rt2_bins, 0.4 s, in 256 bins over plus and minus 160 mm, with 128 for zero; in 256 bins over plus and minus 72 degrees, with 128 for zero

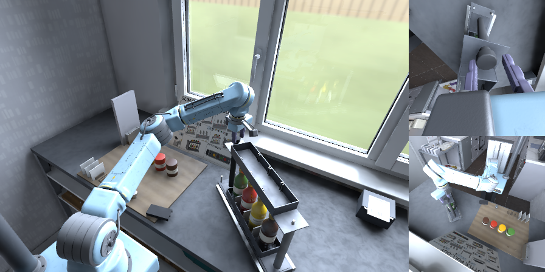R 639 -131 314, 0 0 -100, 98 -19 0, 42. Base. Camera -81 -438 886, 69 43 -58, 54 -84 1

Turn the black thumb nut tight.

0 117 138 147 128 128 138 108 128 128 128
